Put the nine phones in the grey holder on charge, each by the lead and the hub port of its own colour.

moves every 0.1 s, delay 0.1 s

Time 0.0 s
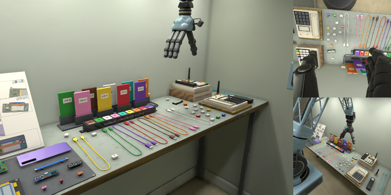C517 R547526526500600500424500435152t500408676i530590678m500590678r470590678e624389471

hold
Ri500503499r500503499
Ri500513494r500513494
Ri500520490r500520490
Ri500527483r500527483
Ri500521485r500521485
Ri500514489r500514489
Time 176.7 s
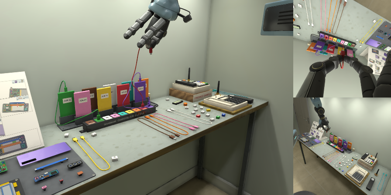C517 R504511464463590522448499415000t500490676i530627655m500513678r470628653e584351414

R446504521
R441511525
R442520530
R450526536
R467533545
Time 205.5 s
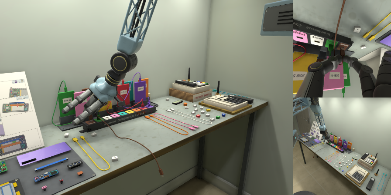C517 R442584467444580522455492411001t500488674i530623659m500513678r470626655e529425429

hold
hold
hold
R500501500501500500500
R499503501
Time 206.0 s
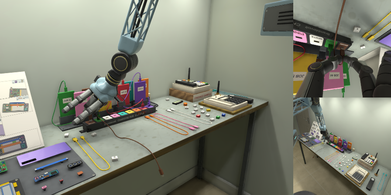C517 R442584467443580521455492411001t500488674i530623659m500513678r470626655e530425431

R498503501501500501500
R498502501
R499503500
R500503499
R500504499
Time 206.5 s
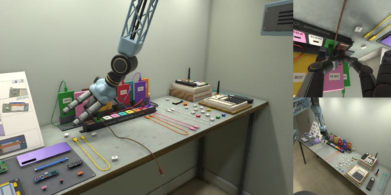C517 R441585467442579522455492411001t500489674i530623659m500513678r470626655e529426430

R500505500
R501505500
Rt500501502i500503497
R501505500500500499500t500504502
Rt500505501m500492497
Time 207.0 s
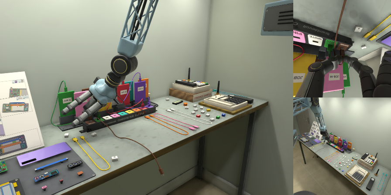C517 R441585467442579522455492411001t500489674i530623659m500513678r470626655e529427430

R501505499t500504501
Rm500491497
Rt500501500m500491497
R502504499
R504505500498499503500
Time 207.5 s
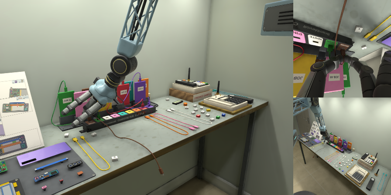C517 R441585467443579522455493411001t500491676i530623659m500516679r470626655e528427429

R506506500497498506500
R506507500
R503507499499499502500
R501507498
R501508499
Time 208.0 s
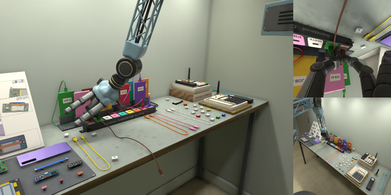C517 R442586467437575520458488410001t500491675i530623659m500515679r470626655e531428436

hold
hold
hold
R502506499500500501500
R503508499500500502500
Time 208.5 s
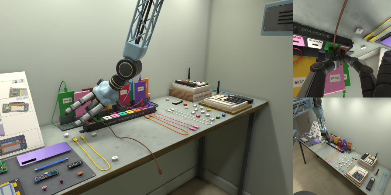C517 R442587467437575520458488410001t500491676i530623659m500515679r470626655e531429436

R503509499
R502509499
R502510499499500500500
hold
hold
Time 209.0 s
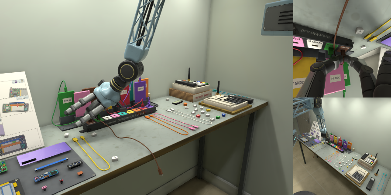C517 R442587468435574520458488410001t500491675i530623659m500515679r470626655e531430436

Rt500497499
R502510498t500495499
Rt500496498
Rt500496499
Rt500497501
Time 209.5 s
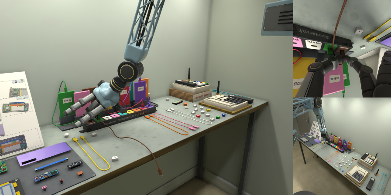C517 R442587467435574520458488410001t500488673i530623659m500513678r470626655e531430436

R503508501t500499502
R502503500
R501499500
R501499500t500502502
R501500500t500504502
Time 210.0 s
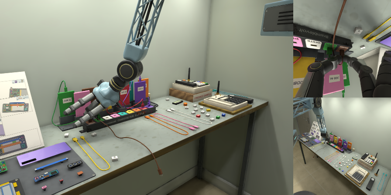C517 R442587467436574520458488410001t500488674i530623659m500512678r470626655e531430436

Rt500506501
Rt500506500m500493497
Rt500506498
Rt500499499m500504499
Rt500494499
